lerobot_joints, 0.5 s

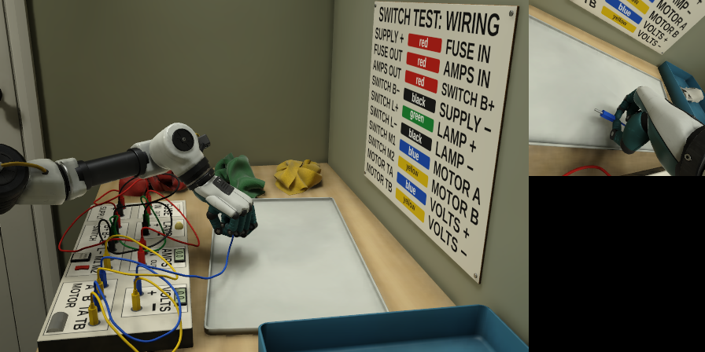R joints 17 41 73 8 -69 65, 464 -616 43, 8 3 -100, 35 -94 0, 0, tips 16 37 106, 19 51 108, 6 45 63, -10 43 56, -22 42 51. Torso joints 348. Base. Camera -321 -1237 503, 78 55 -31, 57 -82 0
{"j1.pos": 16.8, "j2.pos": 40.6, "j3.pos": 72.8, "j4.pos": 8.4, "j5.pos": -68.9, "j6.pos": 65.3, "grip.pos": 0, "thumb_x.pos": 16.3, "thumb_y.pos": 37.1, "thumb_z.pos": 106.3, "index_x.pos": 19.1, "index_y.pos": 51.2, "index_z.pos": 107.9, "middle_x.pos": 6.3, "middle_y.pos": 44.7, "middle_z.pos": 62.8, "ring_x.pos": -10.1, "ring_y.pos": 42.7, "ring_z.pos": 55.8, "little_x.pos": -21.9, "little_y.pos": 41.9, "little_z.pos": 50.8, "t1.pos": 347.6, "forward.pos": 0.0, "left.pos": 0.0, "turn_left.pos": 0.0}

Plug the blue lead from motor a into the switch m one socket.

{"j1.pos": 13.7, "j2.pos": 43.9, "j3.pos": 82.6, "j4.pos": 7.7, "j5.pos": -77.7, "j6.pos": 62.1, "grip.pos": 0, "thumb_x.pos": 19.1, "thumb_y.pos": 46.7, "thumb_z.pos": 101.4, "index_x.pos": 21.1, "index_y.pos": 42.1, "index_z.pos": 101.9, "middle_x.pos": 6.3, "middle_y.pos": 44.7, "middle_z.pos": 62.8, "ring_x.pos": -10.2, "ring_y.pos": 42.9, "ring_z.pos": 55.6, "little_x.pos": -21.5, "little_y.pos": 41.9, "little_z.pos": 50.8, "t1.pos": 347.6, "forward.pos": 0.0, "left.pos": 0.0, "turn_left.pos": 0.0}
